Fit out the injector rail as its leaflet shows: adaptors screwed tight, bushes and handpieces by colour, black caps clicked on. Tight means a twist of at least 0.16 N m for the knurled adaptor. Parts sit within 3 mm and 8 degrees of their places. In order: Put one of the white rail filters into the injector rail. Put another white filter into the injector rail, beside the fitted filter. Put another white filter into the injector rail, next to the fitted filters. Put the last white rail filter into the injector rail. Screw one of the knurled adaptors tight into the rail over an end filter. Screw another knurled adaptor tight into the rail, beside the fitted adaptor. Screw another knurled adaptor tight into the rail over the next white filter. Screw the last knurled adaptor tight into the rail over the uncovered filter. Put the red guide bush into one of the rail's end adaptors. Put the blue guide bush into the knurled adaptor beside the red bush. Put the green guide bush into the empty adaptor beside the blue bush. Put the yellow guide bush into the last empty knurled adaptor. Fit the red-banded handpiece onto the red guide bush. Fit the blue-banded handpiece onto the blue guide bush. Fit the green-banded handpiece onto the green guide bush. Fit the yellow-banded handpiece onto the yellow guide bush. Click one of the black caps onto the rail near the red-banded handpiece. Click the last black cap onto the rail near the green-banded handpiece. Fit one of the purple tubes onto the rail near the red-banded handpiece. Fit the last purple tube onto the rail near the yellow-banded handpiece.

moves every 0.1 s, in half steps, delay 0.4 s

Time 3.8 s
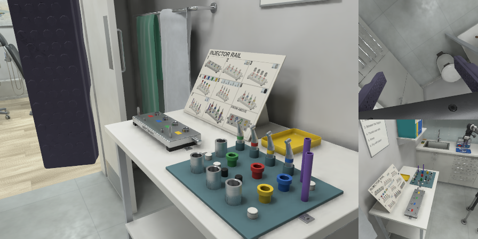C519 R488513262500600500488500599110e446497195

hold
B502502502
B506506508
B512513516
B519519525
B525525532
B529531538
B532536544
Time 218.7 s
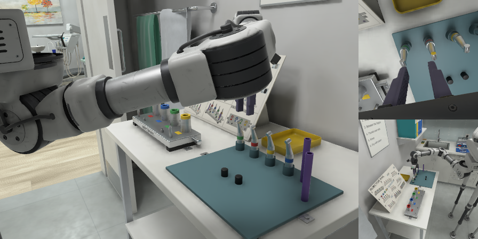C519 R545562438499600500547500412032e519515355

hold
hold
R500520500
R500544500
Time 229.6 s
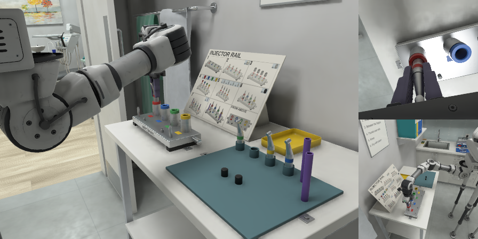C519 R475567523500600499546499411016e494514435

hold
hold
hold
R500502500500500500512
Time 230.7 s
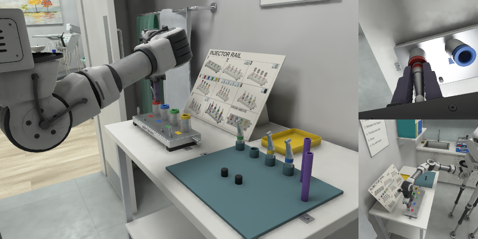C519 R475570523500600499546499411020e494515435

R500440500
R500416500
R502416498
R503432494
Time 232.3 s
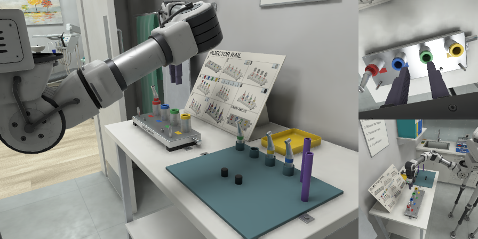C519 R498549494500600500546500411028e509504408

R568500413
R566500414e510514417
R566500414
R568502413
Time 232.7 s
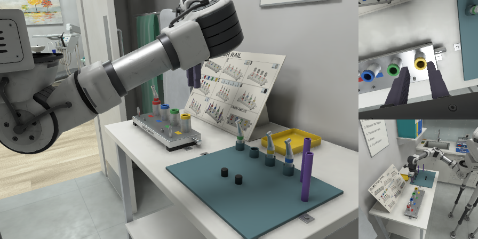C519 R512549475500600500546500411028e515504388

R568504413
R566506414
R566508414
R568512413
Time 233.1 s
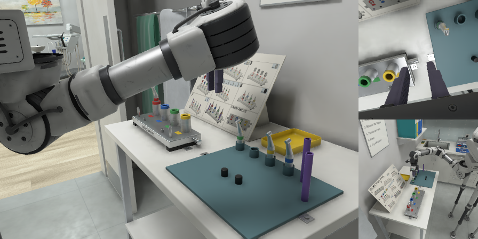C519 R526549456500600500546500411028e518506370

R566518414
R564526416
R565534418
R563540420
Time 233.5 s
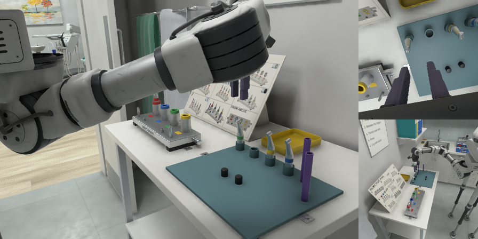C519 R541551438500600500546500411028e517508355

R556542429500500500500
R547540439
R532532459
R516522478
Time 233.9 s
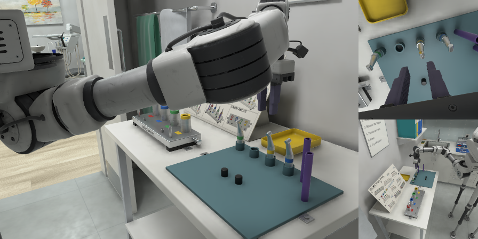C519 R555557420500600500546500411028e514513342

R505514493
R502506498
hold
hold
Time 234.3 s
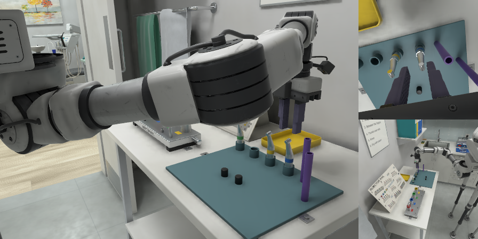C519 R563564409499600500546500411028e513518336

hold
R500520502
R500544502
R500564500
R500572500e506542495
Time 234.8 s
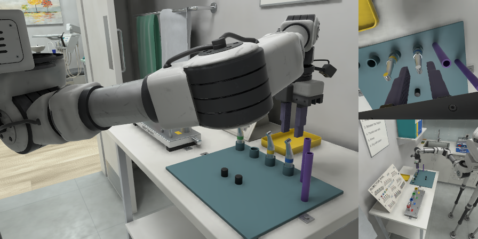C519 R564566408500600500546500411028e513519335

R500562500
R500544500
R500522500
hold
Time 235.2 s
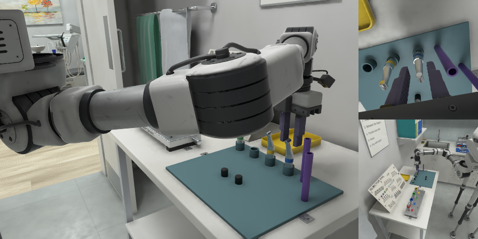C519 R564574408500600500546500411028e513522334

hold
R500500500500500500484
hold
hold
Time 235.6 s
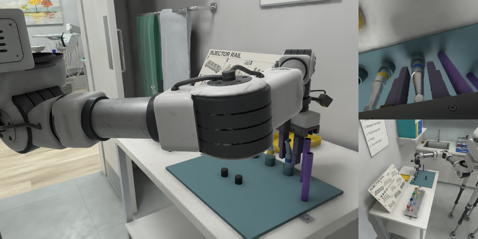C519 R564584408500600500546500411028e514528334

hold
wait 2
R500496500
R500482500500500500493
R500464500500500500504
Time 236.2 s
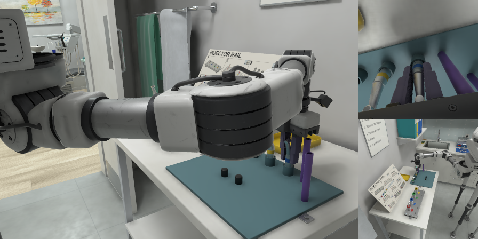C519 R564584408500600500546500411017e514528334

R500448500
R498436502
R493420509
R486408517
R475408530
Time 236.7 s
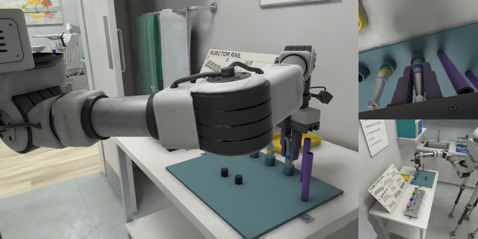C519 R564580408500600500546500411016e514526334

R464416546
R451432561
R442450570
R437468578
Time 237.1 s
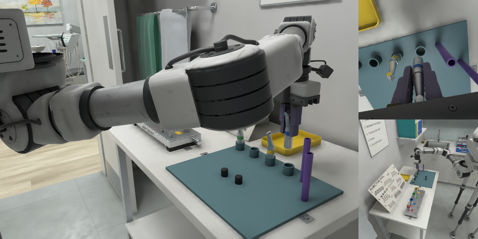C519 R562564410500600500546500411016e513518336

R435482580
R433494583
R433498583
R433500583
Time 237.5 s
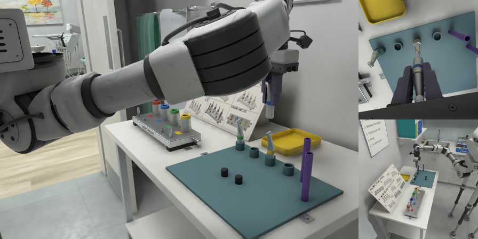C519 R552549422500600500546500411016e514509343

R433502583e510496565
R433504583
R433506583
R433506583
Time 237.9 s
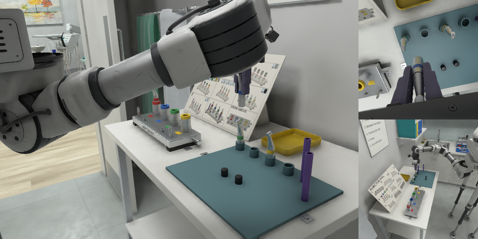C519 R538547440500600499546499411016e516506355

R433508583
R433512583
R433514581
R433514581
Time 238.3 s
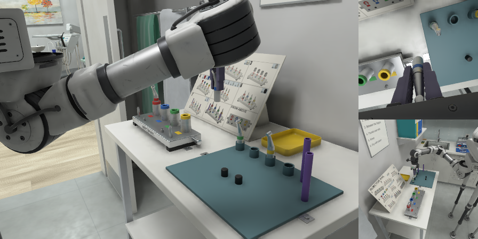C519 R524547457500600499546499411016e517504369

R433512583
R433514583
R433514581
R435516580
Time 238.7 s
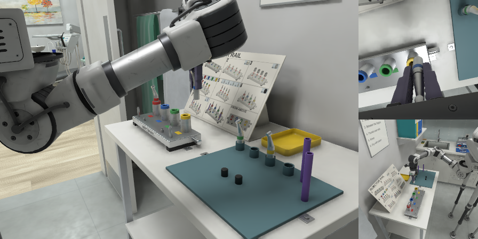C519 R510550475500600499546499411016e516503386

R439520576
R449528561
R466532543
R482526522
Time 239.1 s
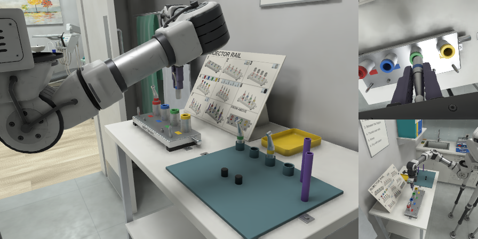C519 R496553492500600499546499411016e511504405

R495518509
R500508500
R500502500
hold
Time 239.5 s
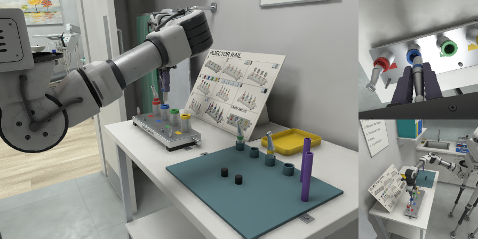C519 R485558505500600499546499411016e505507418

hold
hold
R500502498
R502506498
